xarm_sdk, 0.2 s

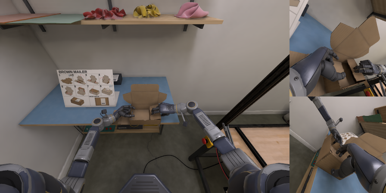R 518 -93 850, 26 46 -85, -1 88 48, 55, tips 15 13 124, 24 86 125, 6 81 125, -10 40 66, -22 39 60. L 528 83 866, 0 -99 -17, -100 -1 4, 35, tips 18 -12 125, 17 -80 126, 6 -44 72, -10 -41 65, -21 -39 58. Base. Head 0 45. Camera 113 -1 1439, 71 0 -71, 0 -100 0
right.set_servo_cartesian([518.3, -92.8, 850.1, 150.5, 13.1, 173.1])
right.set_gripper_position(491)
right.move_thumb(14.9, 13.0, 124.4)
right.move_index(24.1, 85.7, 125.2)
right.move_middle(6.2, 81.2, 125.1)
right.move_ring(-9.7, 40.5, 65.9)
right.move_little(-21.6, 38.9, 60.1)
left.set_servo_cartesian([527.8, 83.3, 866.2, 165.9, -80.2, -75.5])
left.set_gripper_position(310)
left.move_thumb(18.4, -11.8, 124.7)
left.move_index(16.8, -79.7, 126.1)
left.move_middle(6.2, -43.8, 72.4)
left.move_ring(-9.8, -40.8, 64.7)
left.move_little(-21.4, -39.2, 58.3)
base.move(0.0, 0.0, 0.0)
head.move(-0.1, 45.1)

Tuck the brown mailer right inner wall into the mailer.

right.set_servo_cartesian([518.1, -93.6, 845.1, 155.6, 13.5, 174.3])
right.set_gripper_position(484)
right.move_thumb(15.4, 15.6, 123.9)
right.move_index(23.7, 83.5, 125.2)
right.move_middle(6.2, 80.5, 124.6)
right.move_ring(-9.8, 40.6, 65.9)
right.move_little(-21.4, 38.9, 60.2)
left.set_servo_cartesian([528.5, 83.5, 861.3, 162.5, -80.2, -72.2])
left.set_gripper_position(318)
left.move_thumb(14.9, -12.2, 124.4)
left.move_index(14.9, -81.8, 125.9)
left.move_middle(6.2, -44.0, 71.9)
left.move_ring(-9.8, -40.8, 64.8)
left.move_little(-21.1, -39.2, 58.3)
base.move(-0.2, 0.0, 0.0)
head.move(-0.2, 45.0)
